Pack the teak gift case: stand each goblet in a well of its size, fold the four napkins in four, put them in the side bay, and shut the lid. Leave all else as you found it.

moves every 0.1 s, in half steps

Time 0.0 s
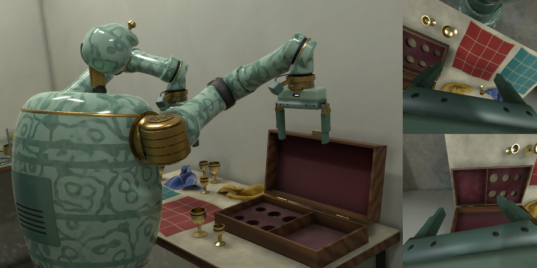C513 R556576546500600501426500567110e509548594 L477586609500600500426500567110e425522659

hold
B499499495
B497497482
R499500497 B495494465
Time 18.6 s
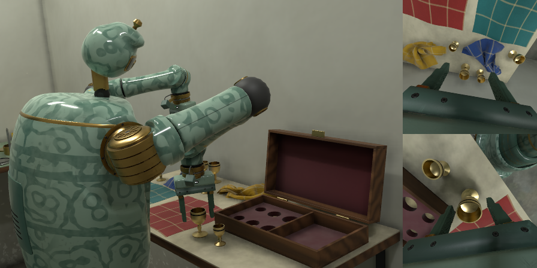C513 R485636583500600500401500487069e524544535 L479598687507600505440500580084e404552679

R498502499
hold
hold
R500498500500500500496
hold
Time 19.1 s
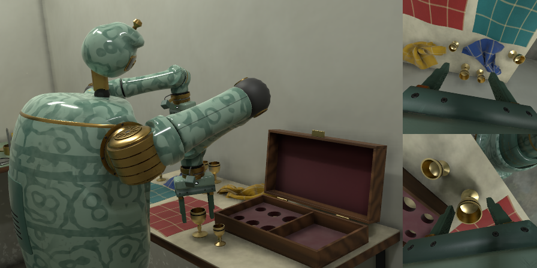C513 R485637583500600500401500487065e524544535 L479598687507600505440500580084e404552679

hold
R498500499500500500496
hold
R498500499500500500496
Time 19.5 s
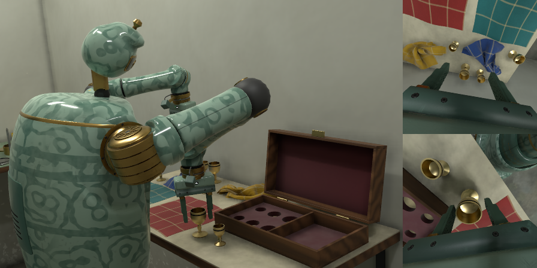C513 R485637583500600500401500487057e524544535 L479598687507600505440500580084e404552679

hold
R500498500500500500496
hold
R501498498500500500496
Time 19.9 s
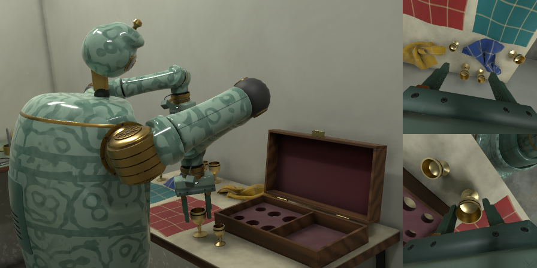C513 R485637583500600500401500487049e524544535 L479598687507600505440500580084e404552679

R499500497
R498500499500500500496
hold
R500500500501500498496
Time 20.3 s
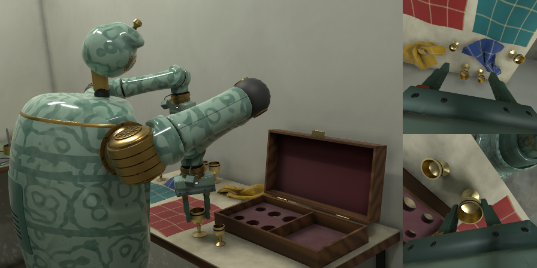C513 R485637583500600500401500487046e524544535 L479598687507600505440500580084e404552679

hold
R500500500500500500496
hold
hold
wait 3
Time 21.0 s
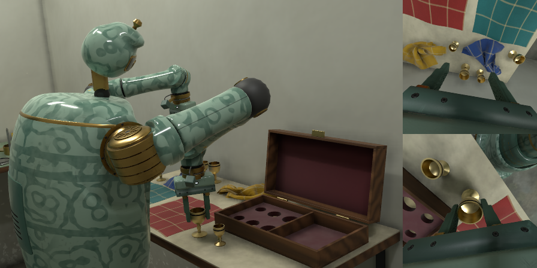C513 R485637583500600500401500487045e524544535 L479598687507600505440500580084e404552679

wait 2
R500492500
R500480500
R500462500
R501444498
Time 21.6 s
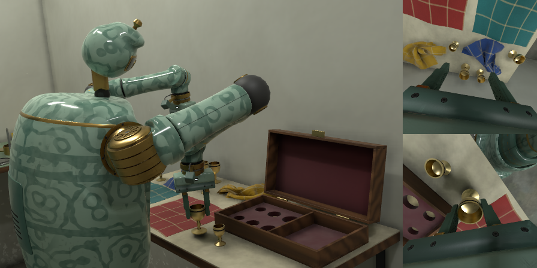C513 R485633583500600500401500487045e524541534 L479598687507600505440500580084e404552679

R508432497
R523432498
R547452500
R570476500
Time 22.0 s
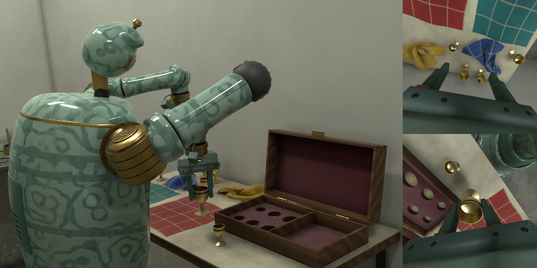C513 R490620583500600500401500487045e525534528 L479598687507600505440500580084e404552679

R581492499498502499500
R583498500
R583498500
R582498497
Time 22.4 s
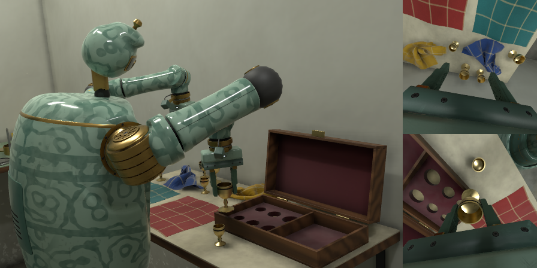C513 R508619584500600500401500487045e529537520 L479598687507600505440500580084e404552679

R582498497
R583498500
R581498499
R581498499
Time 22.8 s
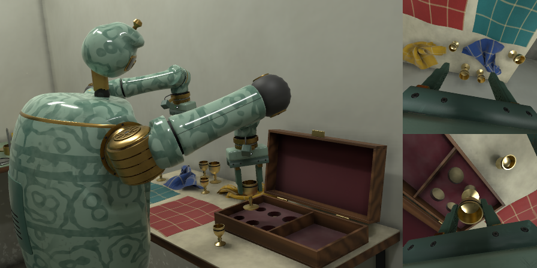C513 R526619583500600500401500487045e532541515 L479598687507600505440500580084e404552679

R581498499
R580498501
R581498499
R576502501
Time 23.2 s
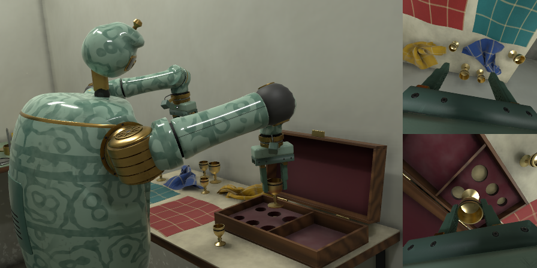C513 R543619583500600500401500487045e534546514 L479598687507600505440500580084e404552679

R554522500
R530540499
R511538501
R502524501
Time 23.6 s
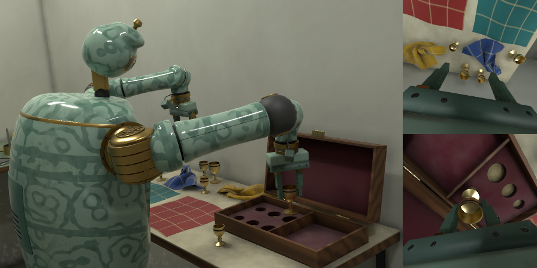C513 R552626583500600500401500487045e535552515 L480598687507600505440500580084e404552679

R497510501
hold
hold
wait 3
R498496499
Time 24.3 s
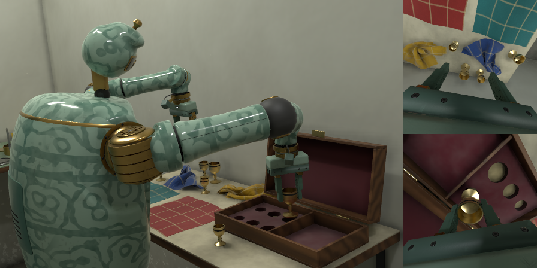C513 R552628584500600500401500488045e535553515 L479598687507600505440500580084e404552679

hold
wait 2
R500500500
R500504500
R497506501
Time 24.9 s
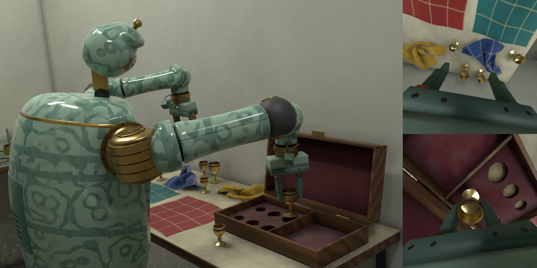C513 R552628584500600500401500488045e535553516 L479598687507600505440500580084e404552679

R497508501
R499508502
R500508500
R500506500
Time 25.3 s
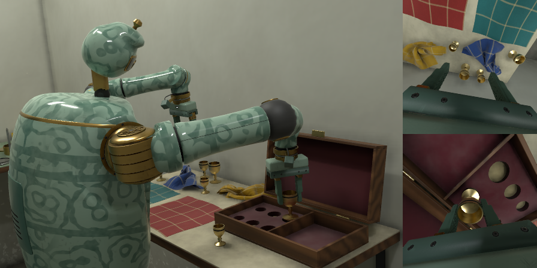C513 R551630584500600500401500488045e535555516 L479598687507600505440500580084e404552679

R498506499
R498508499
R498508499
R500508500
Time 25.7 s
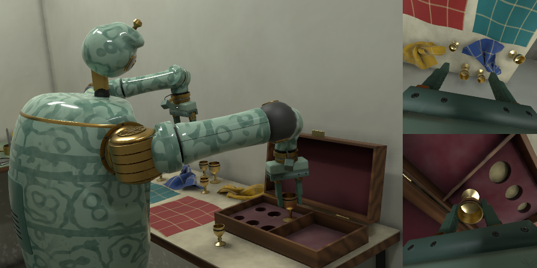C513 R551632584500600500401500488045e535556516 L479598687507600505440500580084e404552679

R498508499
R498506499
R498506499e499498506
R500508500
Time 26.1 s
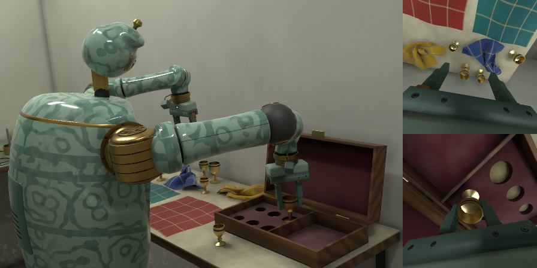C513 R551634584500600500401500488045e535557517 L479598687507600505440500580084e404552679

R500506500500500500500
R498508499
R498508499
R498498499
